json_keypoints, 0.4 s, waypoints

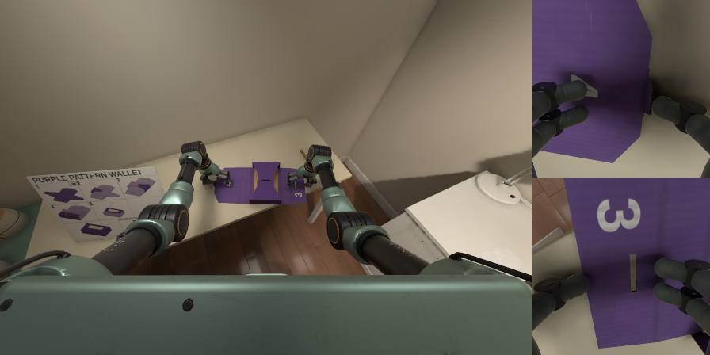R 572 -160 11, 1 19 -98, 3 98 19, 54, tips 0 -36 134, 12 35 135, -12 35 135. L 582 233 16, -1 -19 -98, 4 98 -19, 53, tips 0 35 134, 12 -36 135, -12 -36 135. Base. Head 0 57. Camera 125 0 765, 54 0 -84, 0 -100 0
{"right": {"points": [570.8, -182.9, 128.8, 570.6, -196.5, 4.0, 572.5, -124.2, 17.9], "thumb": [0.0, -35.9, 133.7], "index": [11.5, 34.9, 134.7], "middle": [-11.5, 34.8, 134.7]}, "left": {"points": [583.1, 255.8, 133.4, 583.6, 269.1, 8.6, 581.1, 197.3, 22.5], "thumb": [0.0, 34.5, 133.6], "index": [11.5, -35.7, 135.2], "middle": [-11.5, -35.7, 135.2]}, "base": [0.0, 0.0, 0.000], "head": [-0.001, 0.993]}

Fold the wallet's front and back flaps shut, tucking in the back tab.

{"right": {"points": [570.4, -182.3, 127.6, 570.2, -195.3, 2.7, 572.0, -123.0, 17.0], "thumb": [0.0, -36.1, 134.6], "index": [11.5, 34.9, 134.3], "middle": [-11.5, 34.7, 134.3]}, "left": {"points": [582.8, 242.7, 135.9, 583.3, 256.7, 11.0, 580.7, 183.3, 25.1], "thumb": [0.0, 35.7, 134.1], "index": [11.5, -35.1, 134.5], "middle": [-11.5, -35.1, 134.5]}}
